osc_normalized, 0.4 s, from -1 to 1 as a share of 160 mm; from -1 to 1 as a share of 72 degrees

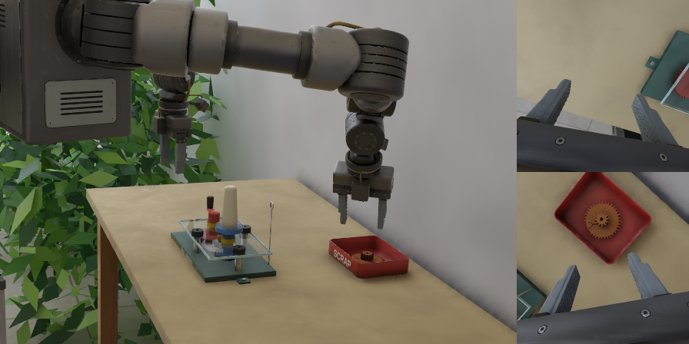R 615 -222 126, 27 22 -94, 64 -76 0, 63. L 448 259 141, 0 0 -100, -10 -100 0, 80. Base. Camera -437 -1348 627, 56 79 -26, 82 -56 5

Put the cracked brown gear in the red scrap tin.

[-0.276, -0.127, 0.180, -0.068, 0.086, -0.092, -0.46, 0.000, 0.000, 0.000, 0.000, 0.000, 0.000, -0.45, 0.000, 0.000, 0.000]
